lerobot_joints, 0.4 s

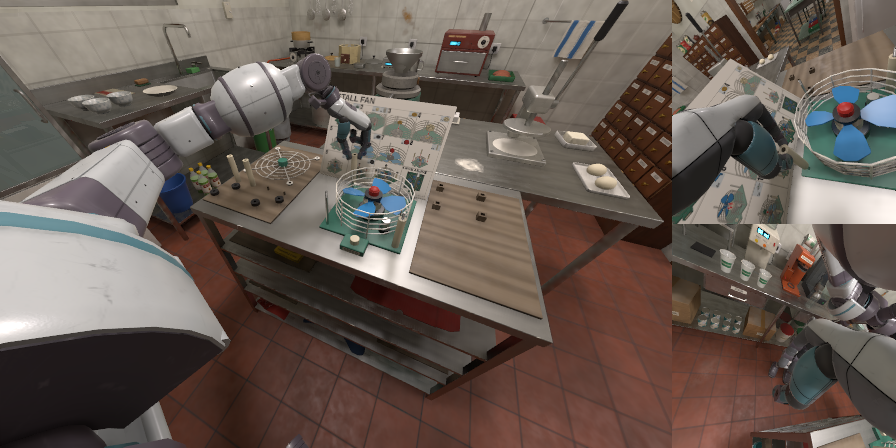R joints 166 53 -135 89 -46 115 33, 620 -439 284, 0 0 -100, -100 9 0, 36, tips 21 30 153, 30 86 155, 6 86 155. L joints 84 72 -40 92 96 -69 -27, 740 497 143, 2 -2 -100, -77 64 -3, 3, tips 21 -43 152, 24 -76 154, 9 -56 78. Torso joints 364. Base. Head 45 45. Camera 215 58 496, 50 50 -70, 71 -71 0
{"right_j1.pos": 166.2, "right_j2.pos": 53.4, "right_j3.pos": -135.3, "right_j4.pos": 89.3, "right_j5.pos": -46.0, "right_j6.pos": 115.4, "right_j7.pos": 32.6, "right_grip.pos": 30, "right_thumb_x.pos": 21.4, "right_thumb_y.pos": 29.9, "right_thumb_z.pos": 152.9, "right_index_x.pos": 29.9, "right_index_y.pos": 85.7, "right_index_z.pos": 154.9, "right_middle_x.pos": 5.7, "right_middle_y.pos": 85.8, "right_middle_z.pos": 154.7, "left_j1.pos": 84.3, "left_j2.pos": 72.4, "left_j3.pos": -40.3, "left_j4.pos": 92.4, "left_j5.pos": 96.4, "left_j6.pos": -68.6, "left_j7.pos": -27.0, "left_grip.pos": 2, "left_thumb_x.pos": 21.4, "left_thumb_y.pos": -42.7, "left_thumb_z.pos": 152.4, "left_index_x.pos": 23.8, "left_index_y.pos": -75.7, "left_index_z.pos": 154.0, "left_middle_x.pos": 8.6, "left_middle_y.pos": -55.7, "left_middle_z.pos": 78.4, "t1.pos": 364.0, "forward.pos": 0.0, "left.pos": 0.0, "turn_left.pos": 0.0, "pan.pos": 44.9, "tilt.pos": 44.7}

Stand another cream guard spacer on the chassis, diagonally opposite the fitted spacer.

{"right_j1.pos": 166.3, "right_j2.pos": 53.4, "right_j3.pos": -135.3, "right_j4.pos": 89.3, "right_j5.pos": -46.0, "right_j6.pos": 115.5, "right_j7.pos": 32.6, "right_grip.pos": 30, "right_thumb_x.pos": 20.7, "right_thumb_y.pos": 30.2, "right_thumb_z.pos": 153.0, "right_index_x.pos": 30.0, "right_index_y.pos": 85.8, "right_index_z.pos": 155.0, "right_middle_x.pos": 5.6, "right_middle_y.pos": 85.6, "right_middle_z.pos": 154.7, "left_j1.pos": 81.9, "left_j2.pos": 72.5, "left_j3.pos": -40.4, "left_j4.pos": 92.4, "left_j5.pos": 96.2, "left_j6.pos": -66.3, "left_j7.pos": -27.9, "left_grip.pos": 0, "left_thumb_x.pos": 23.4, "left_thumb_y.pos": -58.6, "left_thumb_z.pos": 147.2, "left_index_x.pos": 26.5, "left_index_y.pos": -60.7, "left_index_z.pos": 148.9, "left_middle_x.pos": 8.6, "left_middle_y.pos": -55.8, "left_middle_z.pos": 78.3, "t1.pos": 364.1, "forward.pos": 0.1, "left.pos": 0.1, "turn_left.pos": 0.0, "pan.pos": 44.8, "tilt.pos": 44.7}
